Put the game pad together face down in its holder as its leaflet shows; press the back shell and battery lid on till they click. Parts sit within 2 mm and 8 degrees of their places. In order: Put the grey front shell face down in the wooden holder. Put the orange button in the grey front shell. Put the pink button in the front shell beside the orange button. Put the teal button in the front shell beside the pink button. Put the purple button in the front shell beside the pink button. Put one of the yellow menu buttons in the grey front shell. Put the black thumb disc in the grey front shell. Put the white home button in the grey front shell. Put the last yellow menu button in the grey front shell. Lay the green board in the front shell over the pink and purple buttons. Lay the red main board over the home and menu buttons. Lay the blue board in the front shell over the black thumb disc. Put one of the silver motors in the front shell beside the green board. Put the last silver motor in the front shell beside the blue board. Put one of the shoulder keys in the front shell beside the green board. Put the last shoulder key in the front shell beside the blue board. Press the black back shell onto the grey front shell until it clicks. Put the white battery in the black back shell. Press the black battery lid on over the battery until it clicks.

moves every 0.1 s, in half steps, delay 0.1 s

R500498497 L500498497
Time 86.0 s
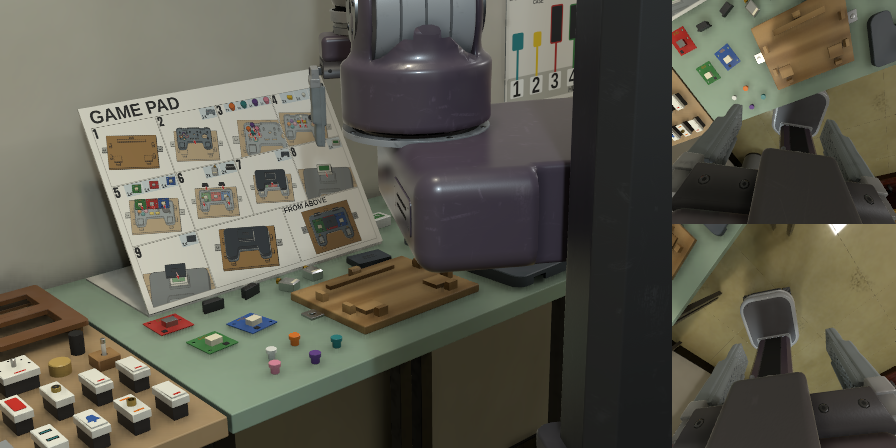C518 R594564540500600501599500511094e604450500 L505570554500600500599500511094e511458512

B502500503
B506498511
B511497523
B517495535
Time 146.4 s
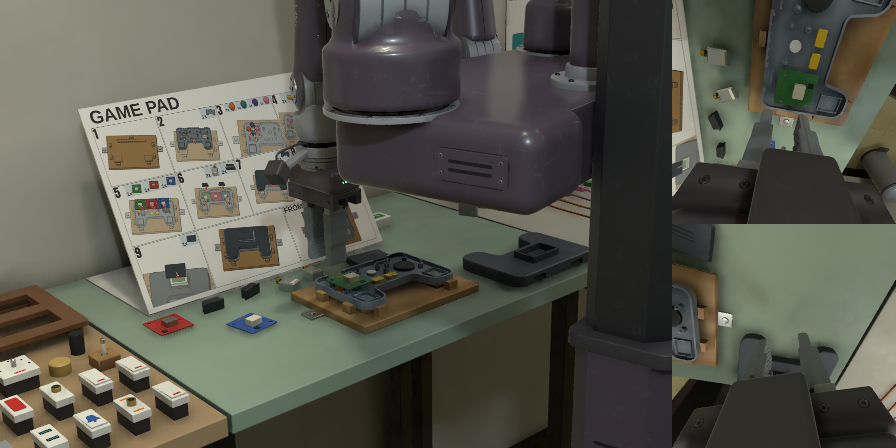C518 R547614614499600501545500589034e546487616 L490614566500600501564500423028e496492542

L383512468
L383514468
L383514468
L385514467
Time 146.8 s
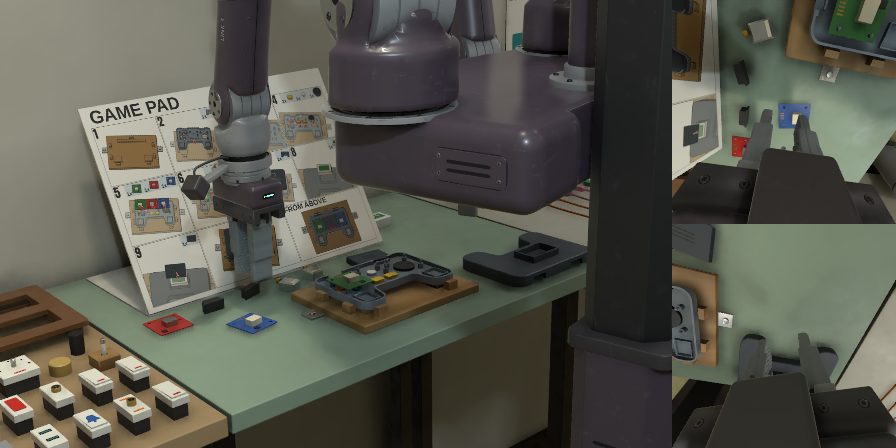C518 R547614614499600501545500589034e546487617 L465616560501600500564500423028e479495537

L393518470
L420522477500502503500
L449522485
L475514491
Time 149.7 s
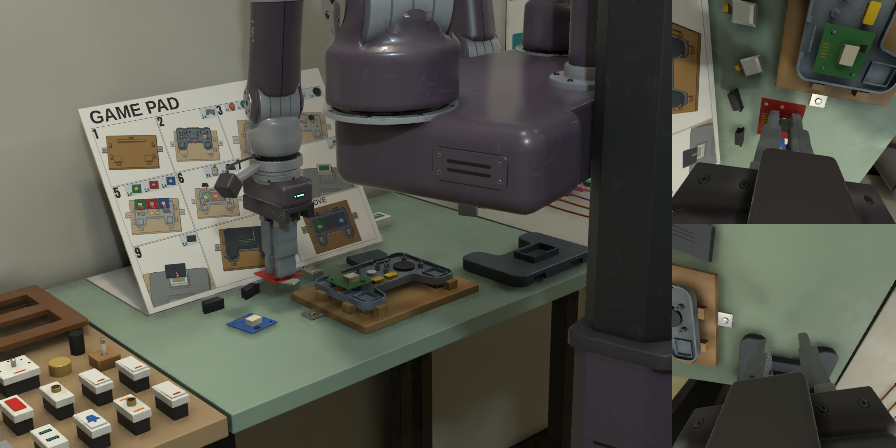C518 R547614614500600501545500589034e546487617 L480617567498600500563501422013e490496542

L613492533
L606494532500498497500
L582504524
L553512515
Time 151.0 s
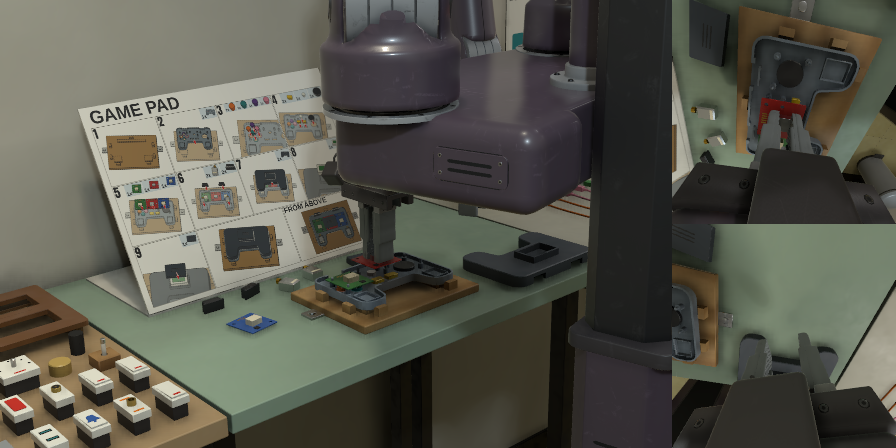C518 R547614614499600501545500589034e546487616 L510618577500600500564500423013e511498548

L500514497
L501512499
L501508499
hold
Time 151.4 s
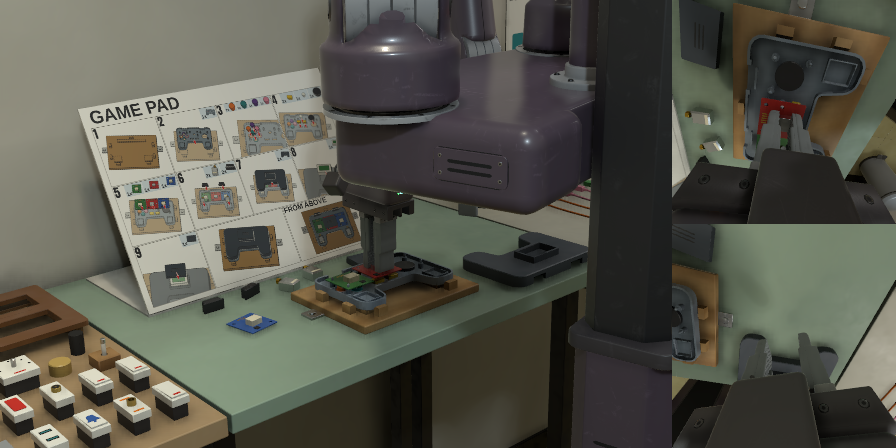C518 R547614614499600501545500589034e546487616 L510622577499600501563501422013e511501548

hold
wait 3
L499500496
hold
hold
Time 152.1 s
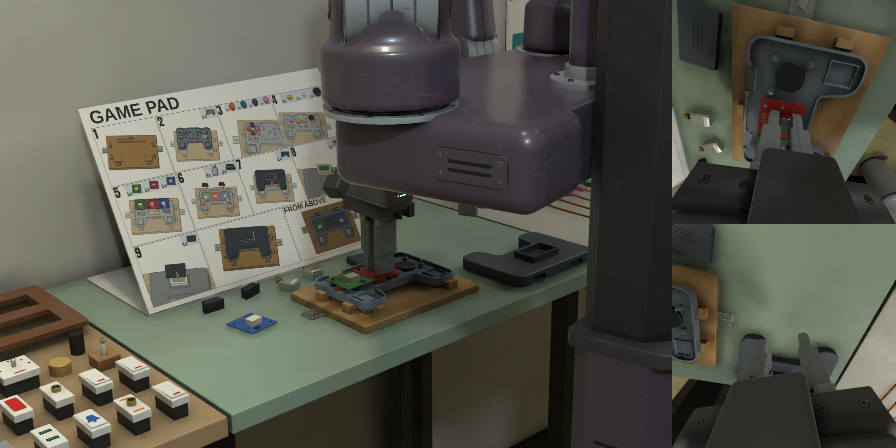C518 R547614614499600501545500589034e546487616 L510622577499600501563501422013e511501548

hold
L500498497500500500510
L500498497500500500504
hold
hold
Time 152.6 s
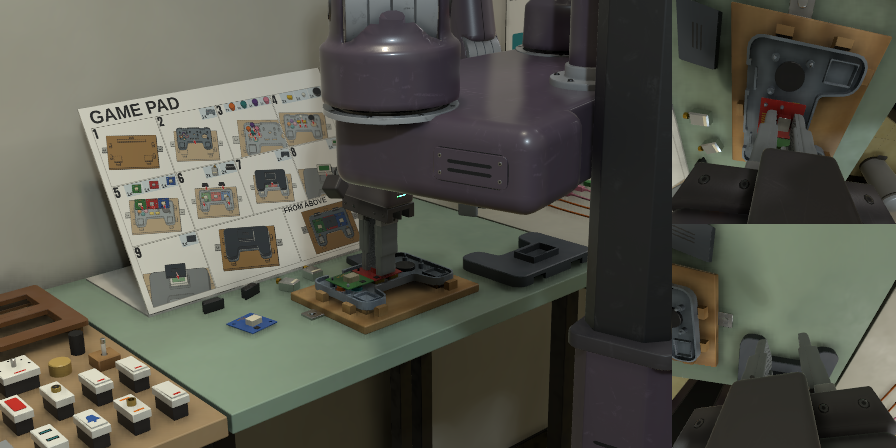C518 R547614614499600501545500589034e546487616 L510622577499600501563501422017e511501548

L501492499
L500478497
L486468491500498500500
L465464478500494500500
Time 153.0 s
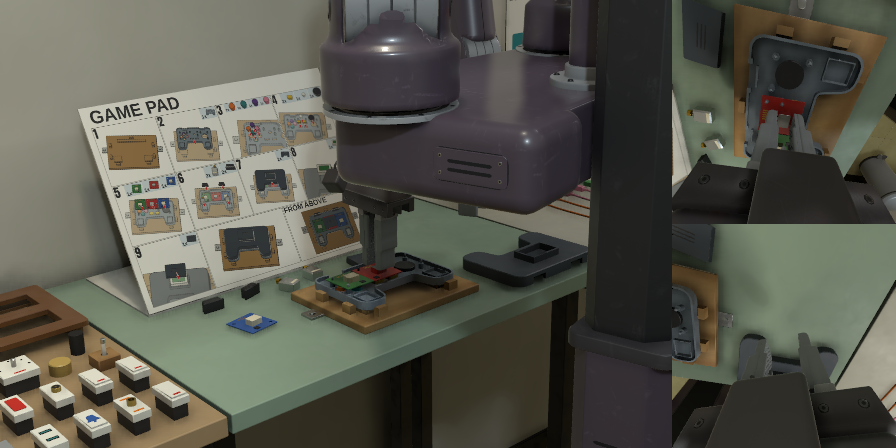C518 R547614614499600501545500589034e546487616 L510619577499600501563501422017e511499548

L440472464500492500511
L415490449500490500500
L401504440500488500500
L395510437499486501500
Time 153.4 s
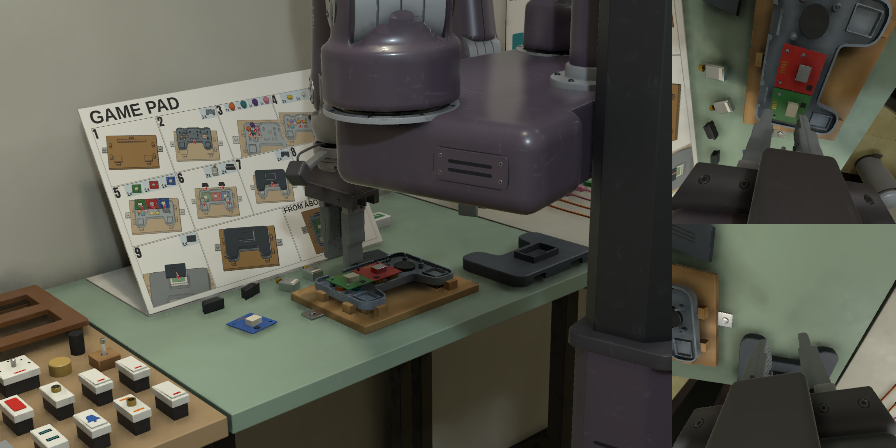C518 R547614614499600501545500589034e546487616 L495615569500600501568501427028e502493544

L396514439499486501500
L402516439499488501500
L419520448499490501500
L443522464
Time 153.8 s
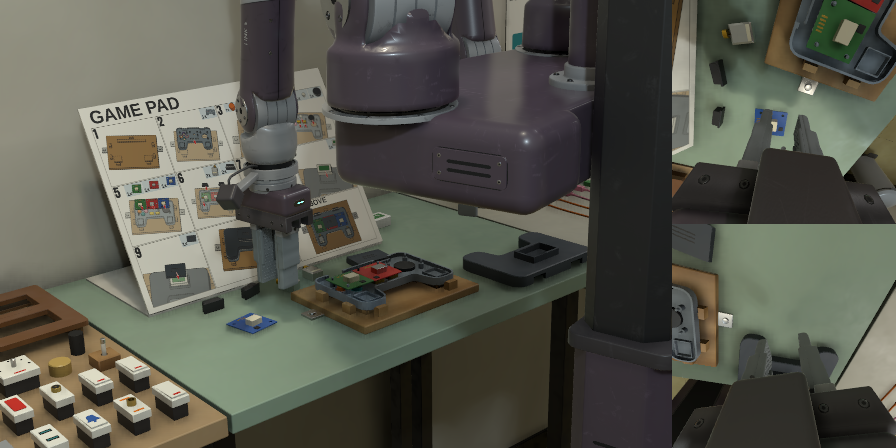C518 R547614614499600501545500589034e546487617 L474618556500600501574500433028e486494538

L466520480500496503500
L486510491
L497502494
L500498497
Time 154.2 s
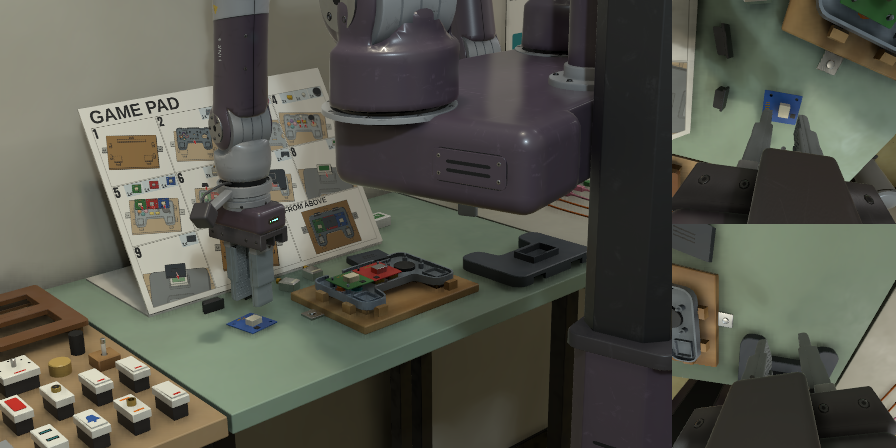C518 R547614614499600501545500589034e546487617 L468622553500600500576501435028e479498536

hold
L500508500
L501528499
L500534497500498500500
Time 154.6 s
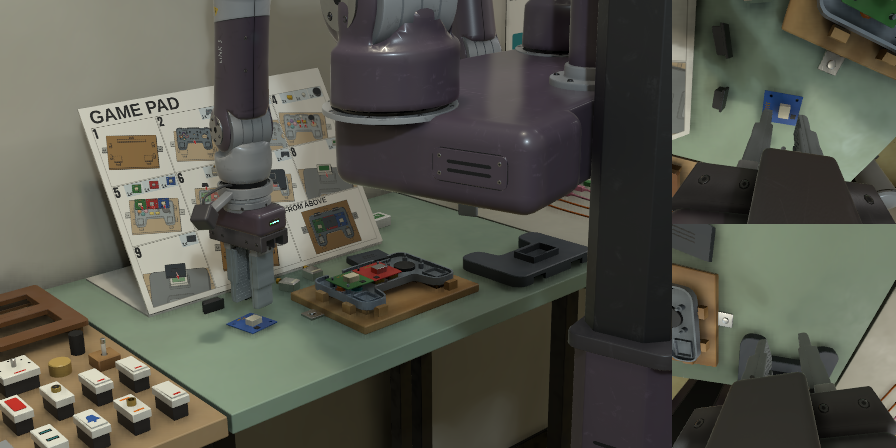C518 R547614614499600501545500589034e546487617 L468623553499600500576501435028e479498536

L500528497
L500516497
hold
L501498499500500500480
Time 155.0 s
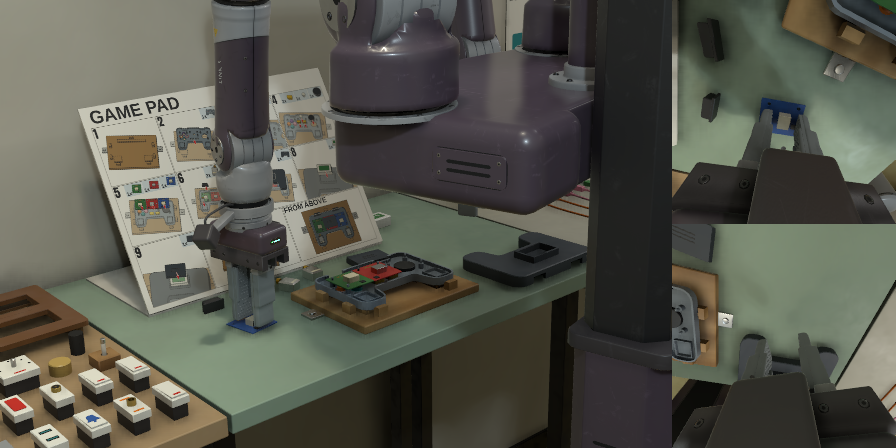C518 R547614614499600501545500589034e546487617 L468629553499600500577501436028e478504537

L501498499
hold
hold
L500492497
L500482497
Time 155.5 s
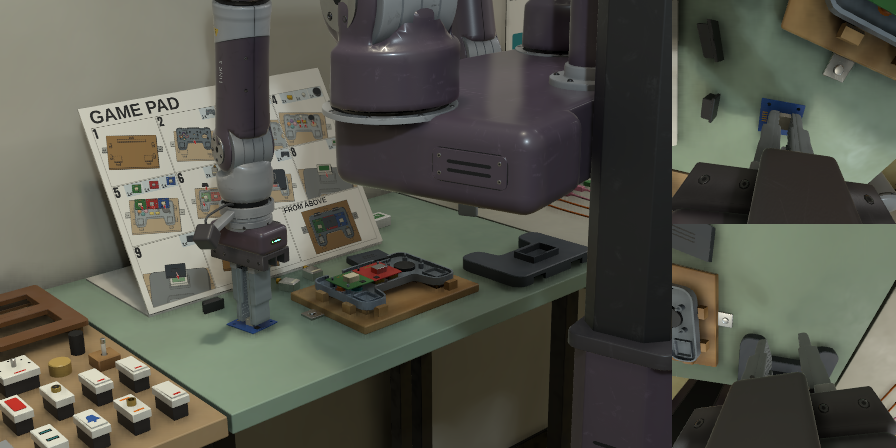C518 R547614614499600501545500589034e546487617 L468629553499600500577501436013e478504538

L510468504500502500504
L528454515500504500500
L553452532500506500500
L580464548501510499500
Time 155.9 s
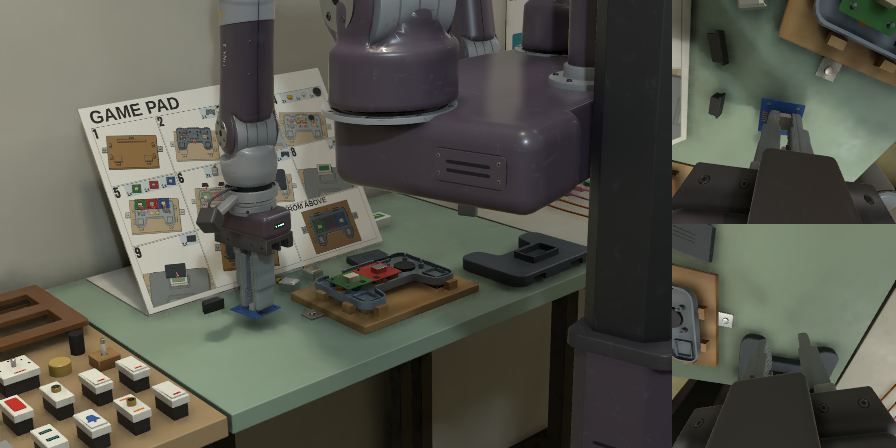C518 R547614614500600501545500589034e546487617 L470622554499600500576501435013e481498537

Re499500501 L598478558500510497500e576488524
L605486563500510497500
L605488563500510497500
L605488563501512499500
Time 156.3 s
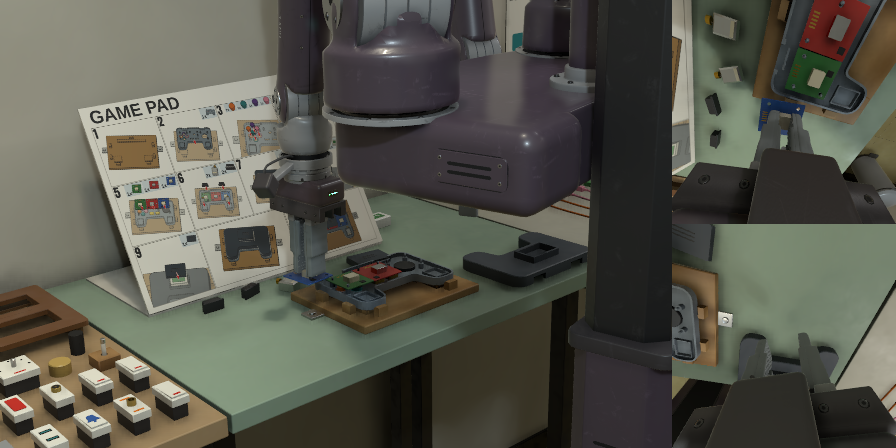C518 R547614614500600501545500589034e546487617 L489617566499600500571501430013e497494542

L604490561501510499500
L601492558501510499500
L585500548500508497500
L562510535501506496500
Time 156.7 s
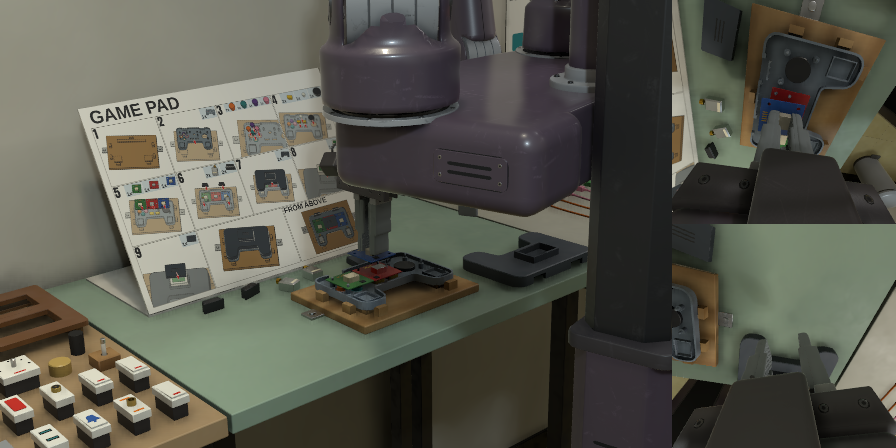C518 R547614614500600501545500589034e546487617 L511615580498600500566501425013e512496547

L535512519
L514506509501502499500
L503502500
hold
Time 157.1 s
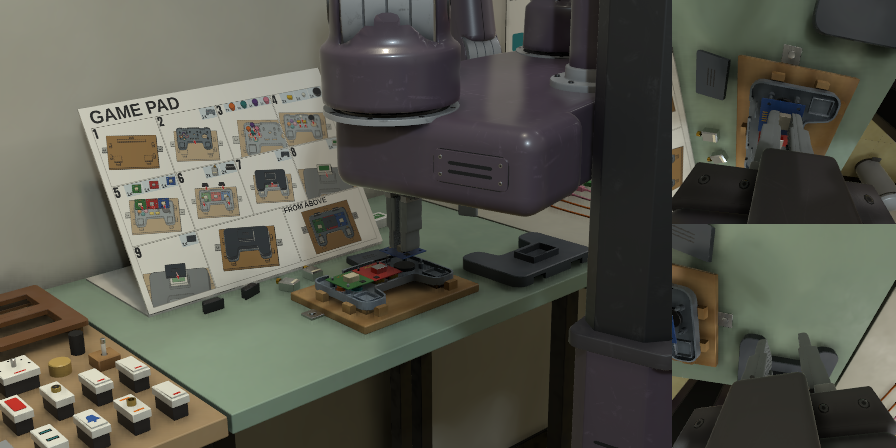C518 R547614614499600501545500589034e546487617 L520617585500600500563500423013e517499550

hold
L501504499
L503512497
L503516497
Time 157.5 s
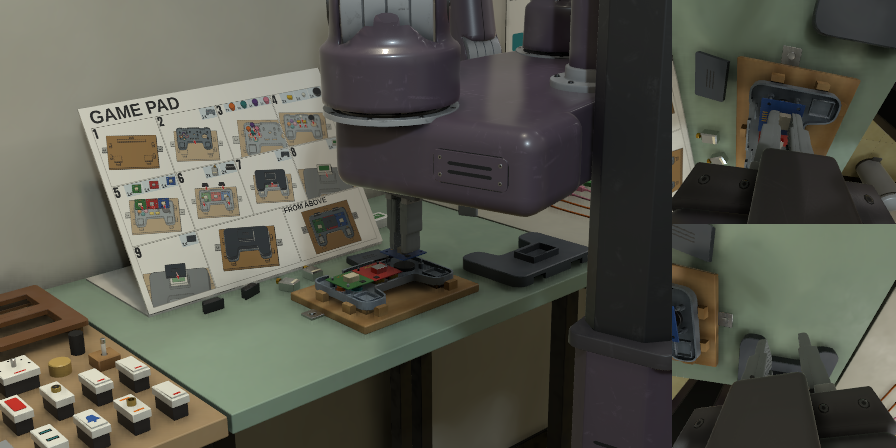C518 R547614614499600501545500589034e546487617 L520618585500600500563500422013e517500550

L500514497
L500510497
L500508497
hold
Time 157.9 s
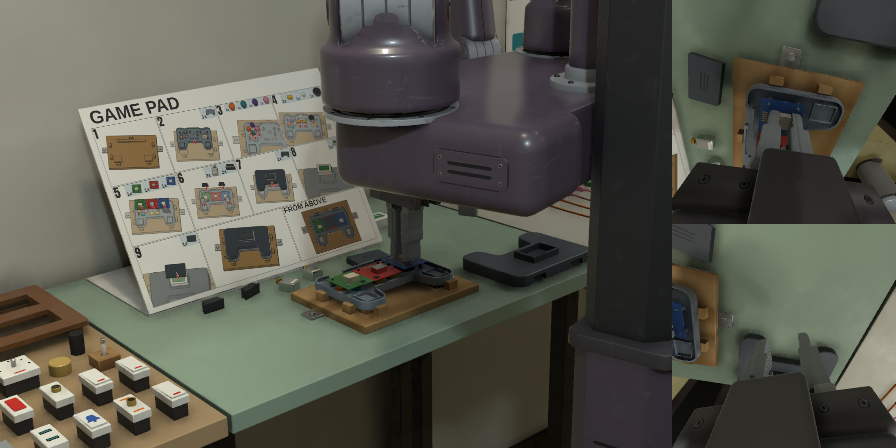C518 R547614614499600501545500589034e546487617 L520621585500600500563500422013e517503550

hold
L500500497500500500510
L501500499500500500504
hold
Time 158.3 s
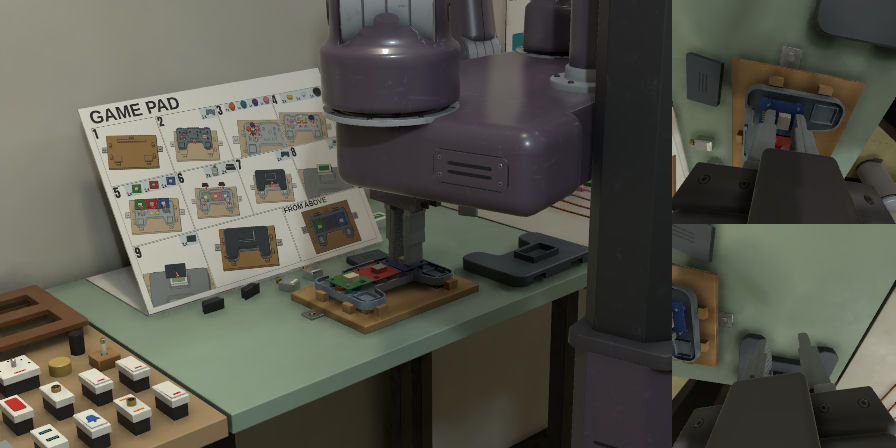C518 R547614614499600501545500589034e546487617 L520621585500600500563500422023e517503551

hold
L499496499
L499484499
R497496497 L496470496
R483484491 L476462487
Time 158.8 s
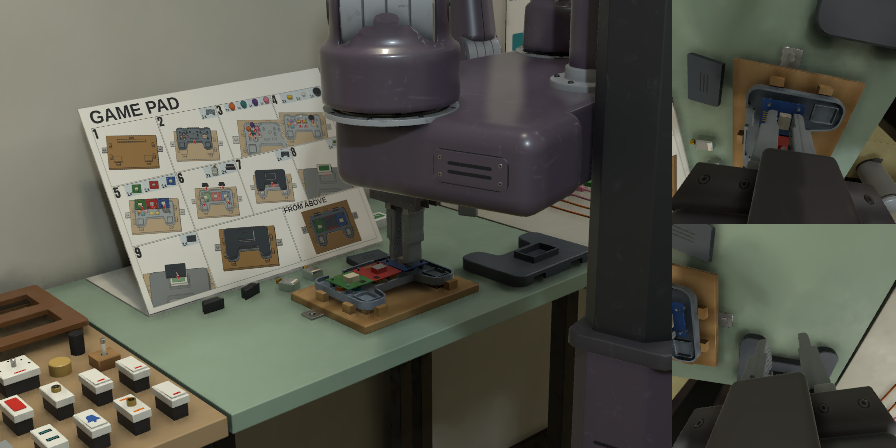C518 R547614614499600501545500589034e546487617 L520620585500600500563500422017e517502550

R462474481 L447458476500502500509
R431482466 L416468465
R403498454 L393482456500500500500
R388510450 L382492453
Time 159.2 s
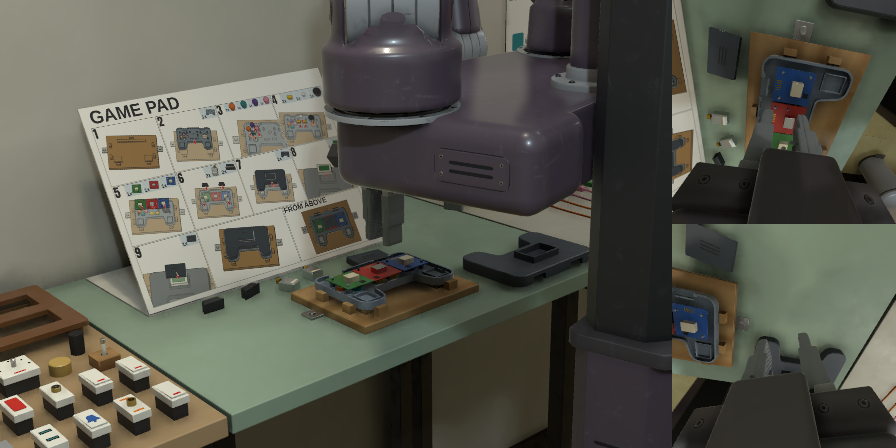C518 R539610610500600501545499589034e538483611 L510613581500600501562501422026e510494547

R385514450 L381494454
R388516450 L382496453
R388518450 L383496451
R386518448 L383496451
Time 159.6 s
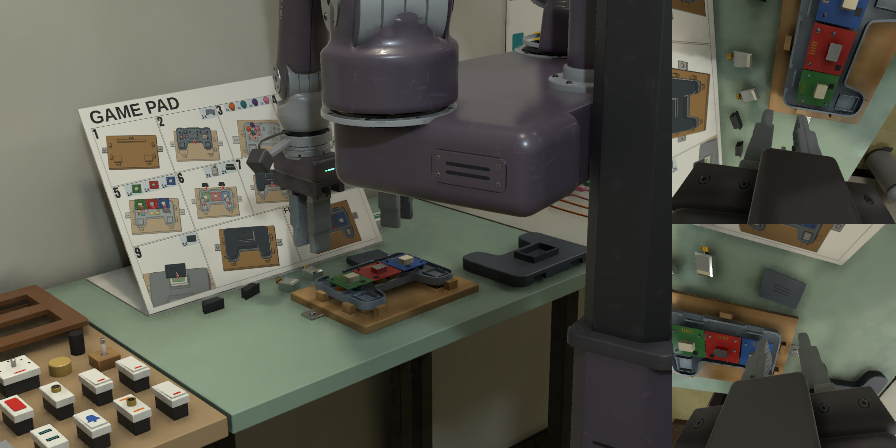C518 R514613599500600501545499589034e518486596 L484611572501600501562500422026e493491542

R386516448 L382496453500502503500
R386518451501498501500 L383498454
R392520454 L390502456
R420524463 L419510465
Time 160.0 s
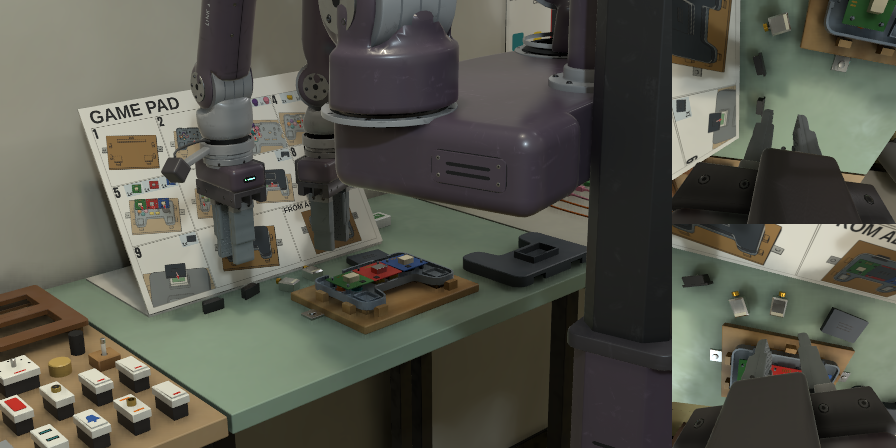C518 R490617589500600501545499589034e505492582 L459611562500600501562501421026e477491535

R451524475 L447516476
R478516488 L475510488
hold
L501498501
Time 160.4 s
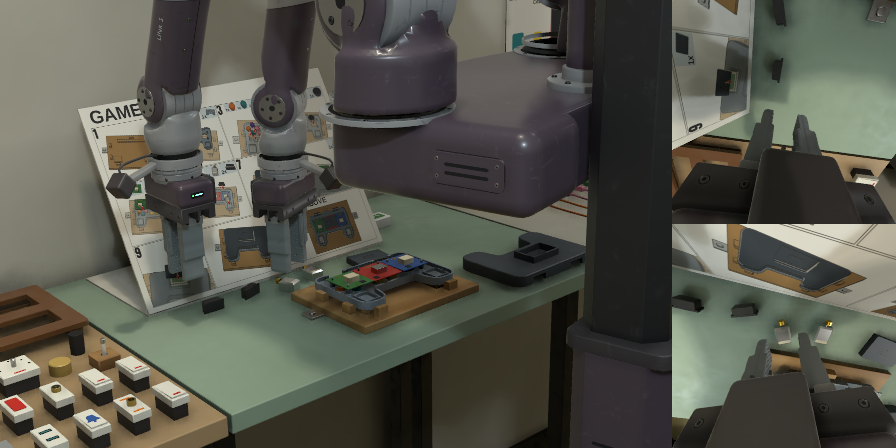C518 R478622583500600501545499589034e500499577 L446613556500600501562501421026e469495531

hold
R501502499
R500518500
R501534499
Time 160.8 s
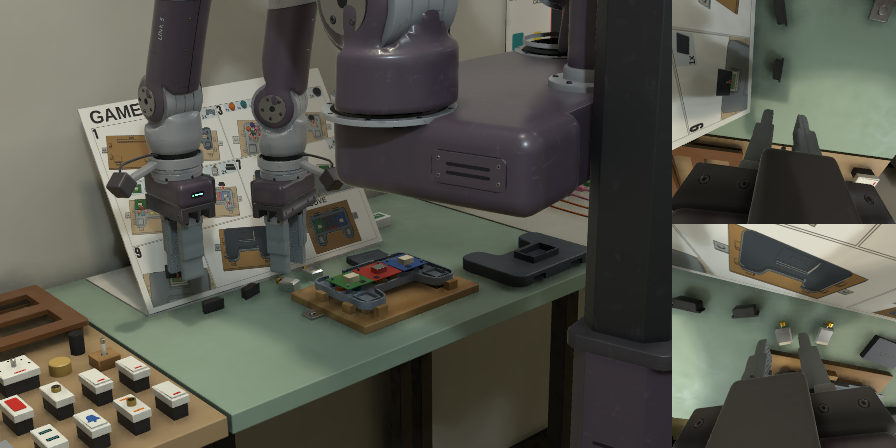C518 R478622583499600501545500589034e500499577 L446613556499600501562501421026e469495531

R503532500
R503522500
hold
R501500499499500501479
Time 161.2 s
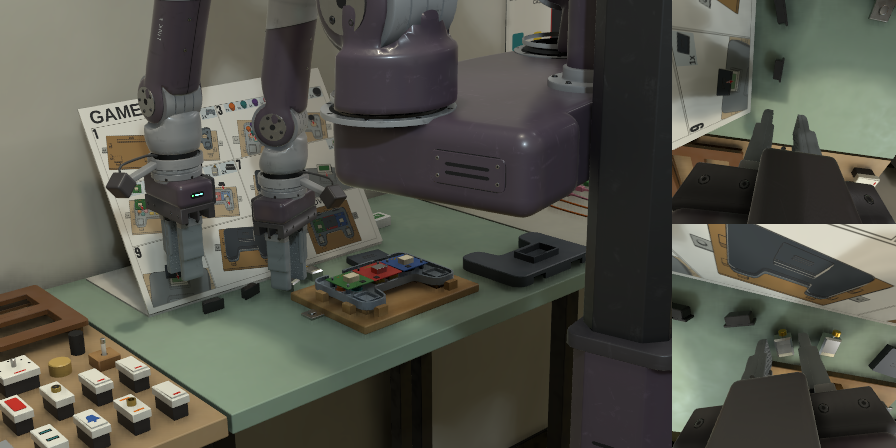C518 R478629583499600501545500589034e499505577 L446613556499600501562501421026e469495531

hold
hold
hold
R500498500500500500493
R500488500500500500504
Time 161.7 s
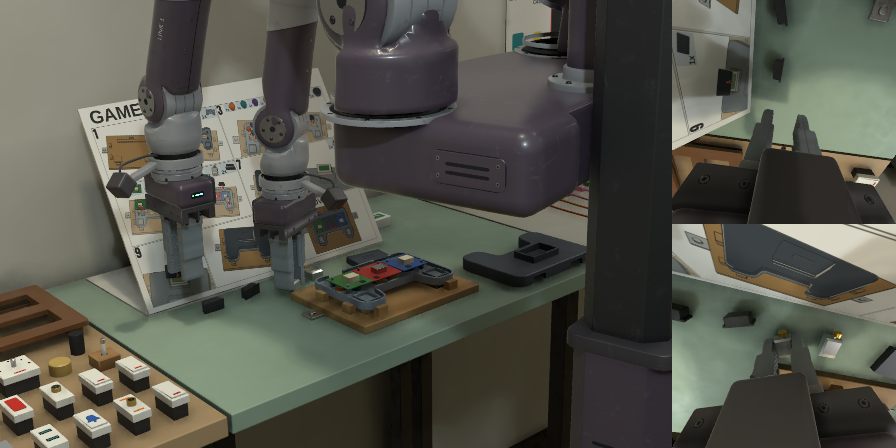C518 R478629583499600500545501589019e499505577 L446613556499600501562501421026e469495531

R503472497500502500500
R514446489500512500500 L501498499
R530428474501520499500
R558436447501528499500
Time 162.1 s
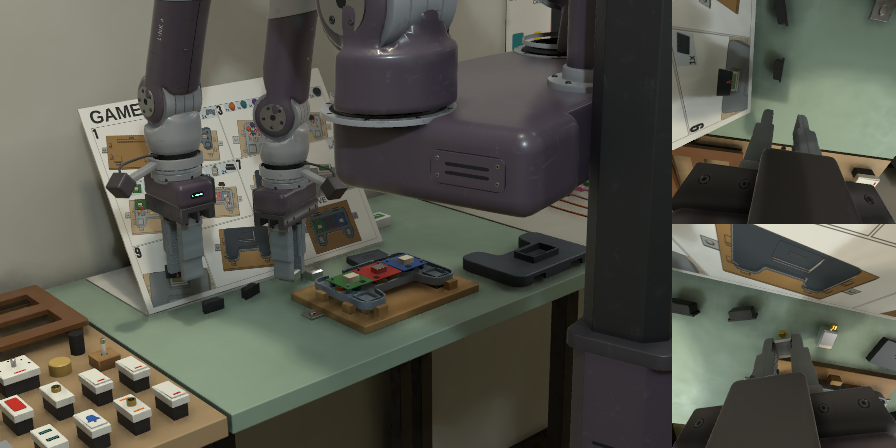C518 R479623582498600500548501588019e500499577 L446613556499600501562501421026e469495531

R585458421499536499500
R596484410499538499500
R595504414499536499500e507498435
R572522436499528499500e495520446 Le503504497
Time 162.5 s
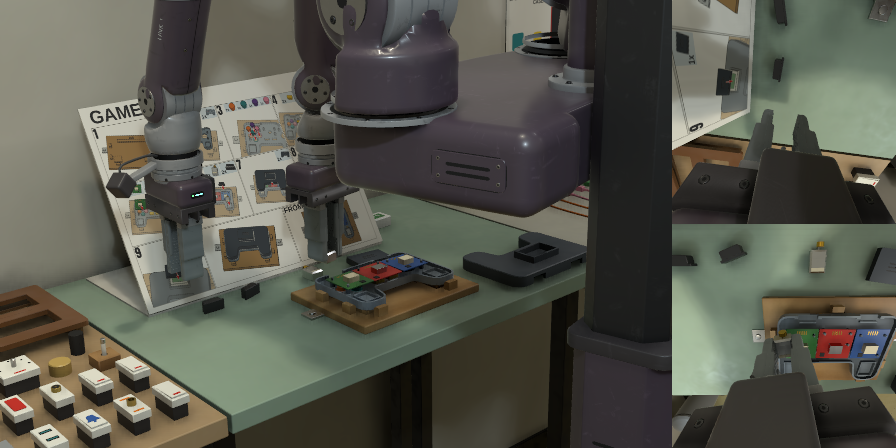C518 R494614567498600500568501574019e504487566 L446613556499600501562501421026e469495531

R543532458499518499500
R526524481499508499500
R509508494
hold
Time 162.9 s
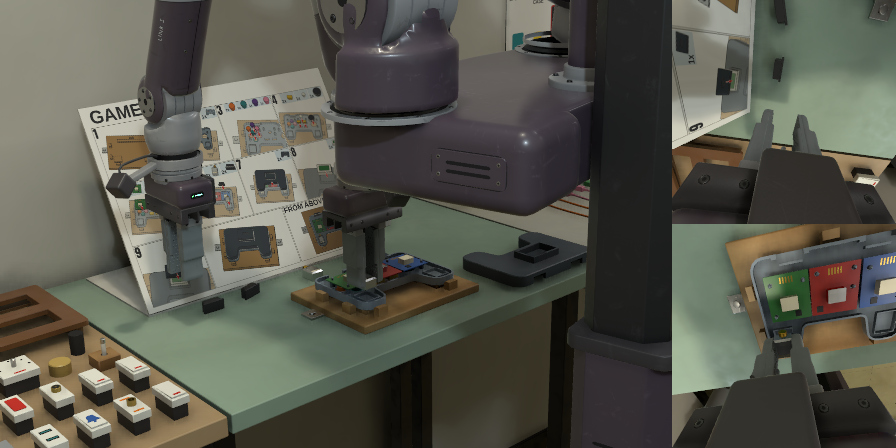C518 R504619558499600500578501563019e503492557 L446613556499600501562501421026e469495531

hold
R503504497
R503510497
R503514500
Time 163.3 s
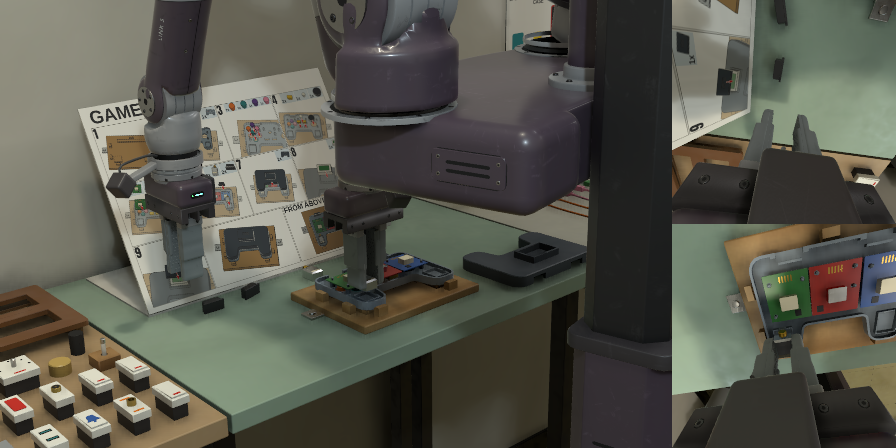C518 R504620557499600500578501563019e503493557 L446613556499600501562501421026e470495531

R503512500
R501510499
R501508499
hold
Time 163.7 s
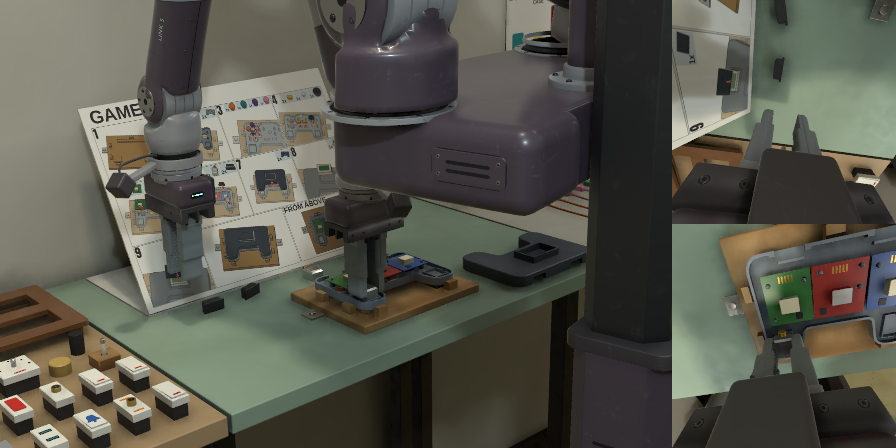C518 R504623557499600500578501563019e502496557 L446613556499600501562501421026e469495531

hold
R503500500501502501510
R503498500501502501504
R503498500500500500500
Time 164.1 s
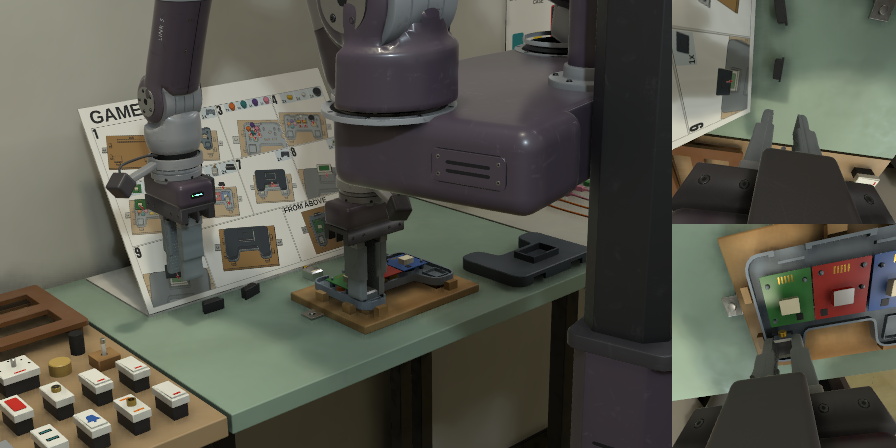C518 R505623557499600500578501563024e502496557 L446613556499600501562501421026e469495531

hold
hold
R501486499
R499472504
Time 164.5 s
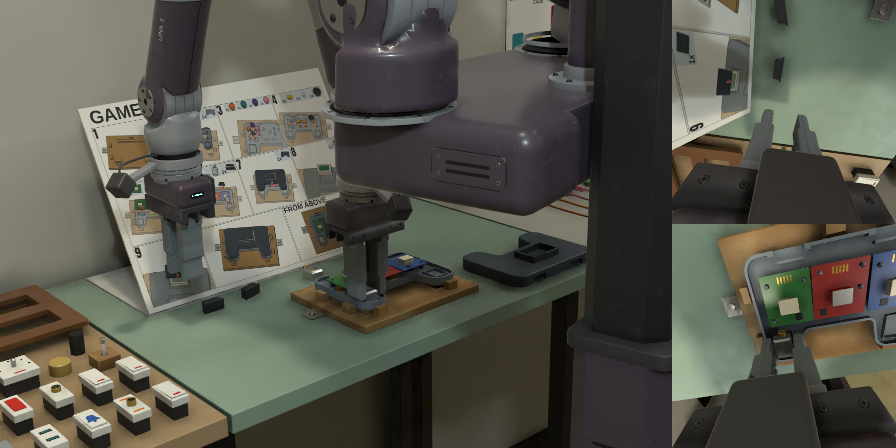C518 R505623557499600500578501563023e502496557 L446613556499600501562501421026e469495531

R487464527
R472466555500498500511
R457482586
R447502607
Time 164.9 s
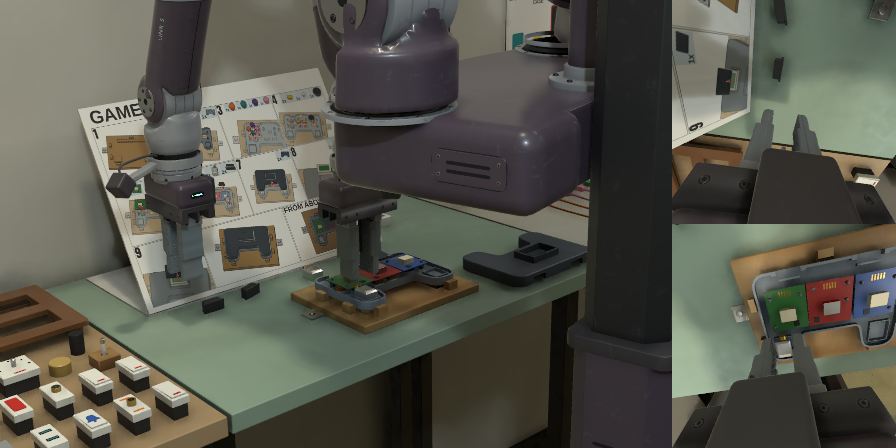C518 R501617563499600500578501563034e504490563 L446613556499600501562501421026e469495531

R441514612500498500500
R444518606
R457522583
R472522555
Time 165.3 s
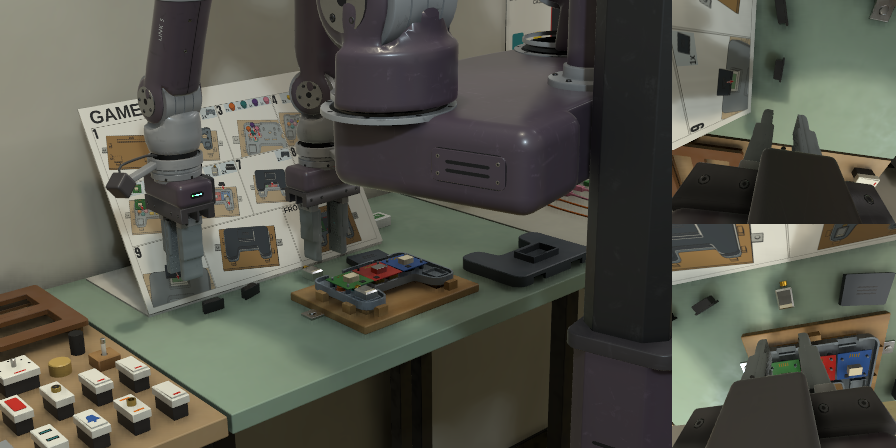C518 R490619586499600500577501564034e504493581 L446613556499600501562501421026e470495531

R487514527
hold
hold
hold
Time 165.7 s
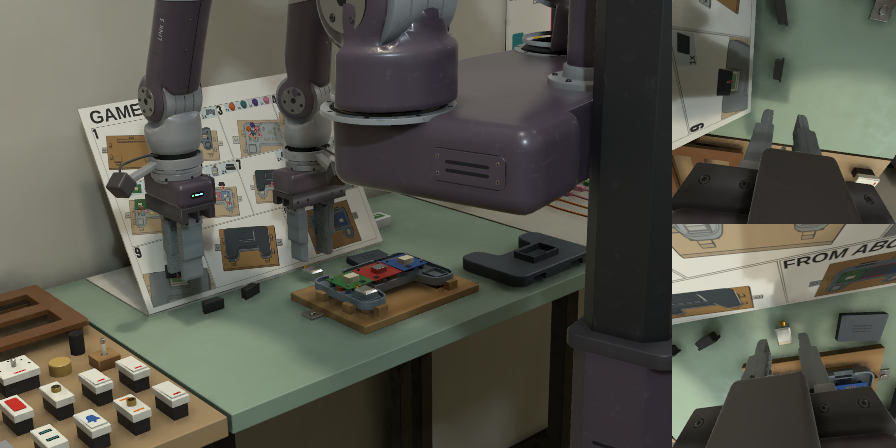C518 R486622594499600500577501564034e504497586 L446613556499600501562501421026e470495531

R500518500
R500536500
R500534500
R501522499
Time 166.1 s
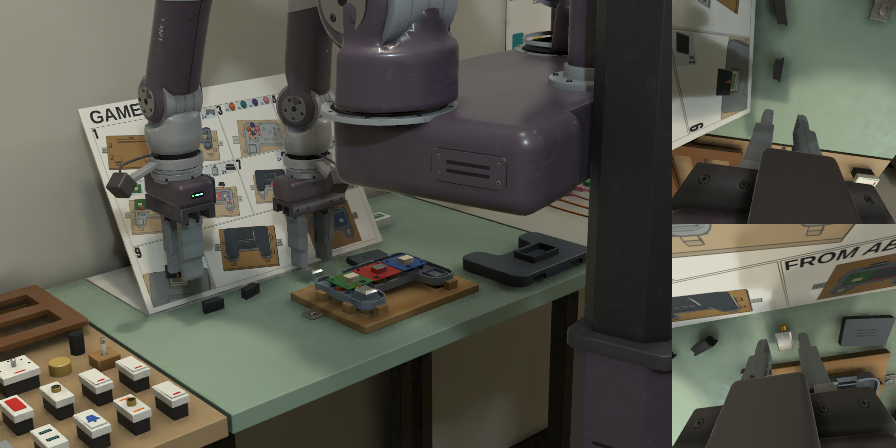C518 R486626594499600500577501564034e503501586 L446613556499600501562501421026e470495531

R503510497
R501502499501498501478
hold
R501498499500500500500
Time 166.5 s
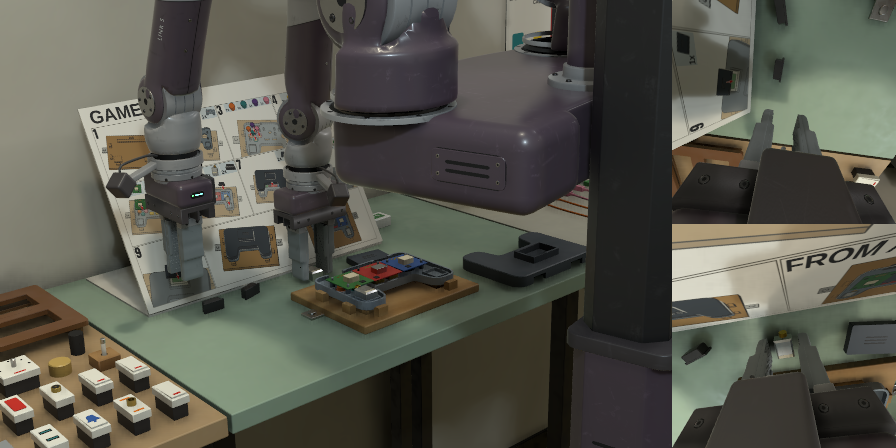C518 R486629594499600500576501564020e502504587 L446613556499600501562501421026e470495531

hold
R501496499 L503498500
R501486499500500500504 L508498511
R504474499 L518502524
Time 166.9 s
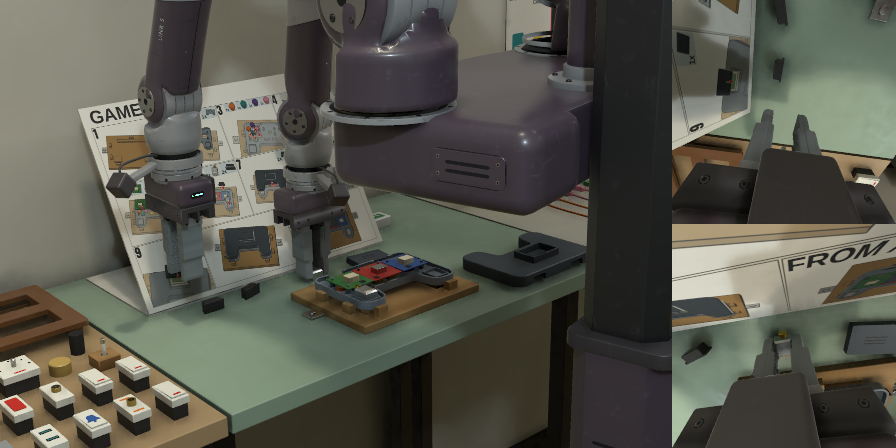C518 R486629593499600500577501564019e502504586 L446613556499600501562501421026e470495531

R517456495 L526516539
R536442488 L529530544
R568450476 L525536534500500500500
R598468464 L515530519
